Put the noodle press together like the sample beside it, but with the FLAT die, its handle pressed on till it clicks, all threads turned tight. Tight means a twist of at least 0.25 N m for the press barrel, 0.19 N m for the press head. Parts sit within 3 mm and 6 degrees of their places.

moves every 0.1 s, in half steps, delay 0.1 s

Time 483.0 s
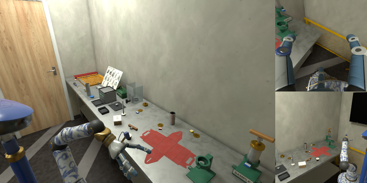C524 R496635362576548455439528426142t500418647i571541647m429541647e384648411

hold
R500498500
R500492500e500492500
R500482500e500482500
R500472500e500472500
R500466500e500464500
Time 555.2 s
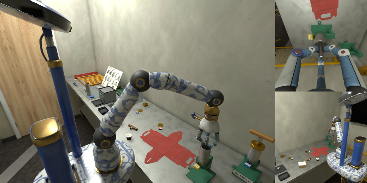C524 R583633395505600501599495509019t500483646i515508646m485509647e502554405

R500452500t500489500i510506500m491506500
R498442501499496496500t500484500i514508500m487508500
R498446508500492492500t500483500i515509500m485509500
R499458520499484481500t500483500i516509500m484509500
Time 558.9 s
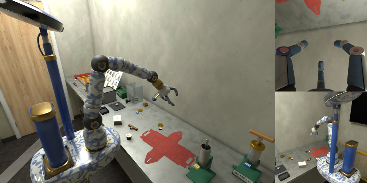C524 R555618489559576525500469595081t500451646i542524647m458524647e449542441

B501558499
B501558499
B501557499
B500556500
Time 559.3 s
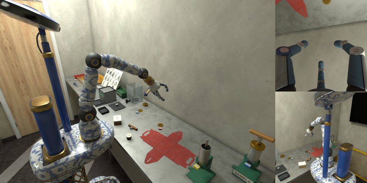C524 R541618508559576525500469595081t500451646i542524647m458524647e436542461

B500555500
B501554499
B501551499
B501548499
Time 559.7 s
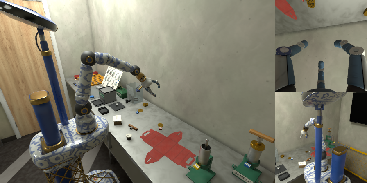C524 R528618527559576525500469595081t500451646i542524647m458524647e422542480

B501544500
B501541500
B500537500
B500533499
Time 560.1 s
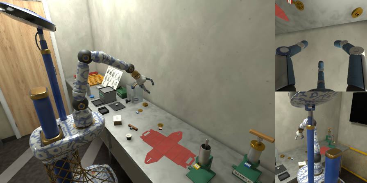C524 R517618543559576525500469595081t500451646i542524647m458524647e409542499

B500528499
B501522500
B500517500
B500512500
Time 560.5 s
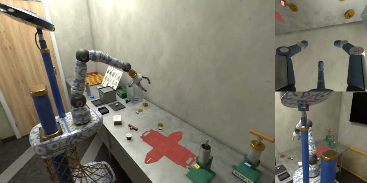C524 R511618551559576525501469595081t500451646i542524647m458524647e404542507

B500507500
hold
hold
hold
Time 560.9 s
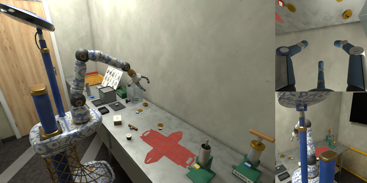C524 R510618553559576525501469595081t500451646i542524647m458524647e403542508

hold
hold
hold
R504516516492492506500
R509532536484484512500
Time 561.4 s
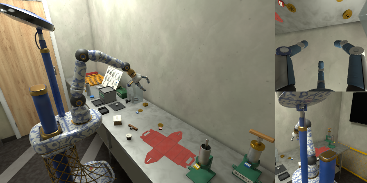C524 R510619553558578525499470596081t500451646i542524647m458524647e404542509

R515550558476476520500
R517562573470468525500
R518570584469462529500
R519574590469458529500
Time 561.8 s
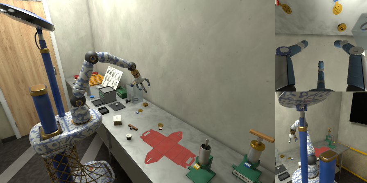C524 R513630565542589519485486598081t500451646i542524647m458524647e415548516

R514578593472456527500
R510582592475456522500
R510588584480458519500
R507592579485462517500
